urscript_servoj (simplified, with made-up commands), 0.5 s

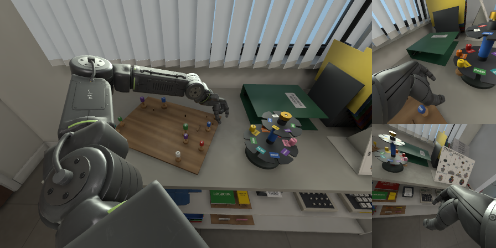R joints 81 93 -75 126 94 -55 24, 423 -299 203, -7 26 -96, 97 25 0, 26, tips 13 13 104, 13 66 106, 5 37 62, -8 34 56, -18 33 50. L joints 108 77 -122 106 86 -31 46, 530 317 121, 3 -46 -89, -99 -11 3, 26, tips 13 -13 105, 13 -66 106, 5 -37 62, -8 -33 55, -18 -33 50. Torso joints 641. Base. Head 49 45. Camera 106 62 554, 46 54 -70, 76 -65 0
right: servoj([1.4154, 1.6177, -1.3130, 2.2025, 1.6429, -0.9553, 0.4193])
right: rq_move(173)
right: set_thumb([0.013, 0.013, 0.104])
right: set_index([0.013, 0.066, 0.106])
right: set_middle([0.005, 0.037, 0.062])
right: set_ring([-0.008, 0.034, 0.056])
right: set_little([-0.018, 0.033, 0.050])
left: servoj([1.8779, 1.3421, -2.1340, 1.8504, 1.5045, -0.5396, 0.8101])
left: rq_move(172)
left: set_thumb([0.013, -0.013, 0.105])
left: set_index([0.013, -0.066, 0.106])
left: set_middle([0.005, -0.037, 0.062])
left: set_ring([-0.008, -0.033, 0.055])
left: set_little([-0.018, -0.033, 0.050])
set_torso([0.641])
set_base([0.000, 0.000, 0.0000])
set_head([0.8572, 0.7803])

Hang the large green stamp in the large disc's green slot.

right: servoj([1.4148, 1.6157, -1.3133, 2.2010, 1.6409, -0.9556, 0.4201])
right: rq_move(175)
right: set_ring([-0.008, 0.034, 0.055])
left: servoj([1.8901, 1.7337, -2.0791, 2.0639, 1.2343, -0.7555, 0.7994])
set_base([0.000, 0.000, 0.0005])
set_head([0.8553, 0.7801])
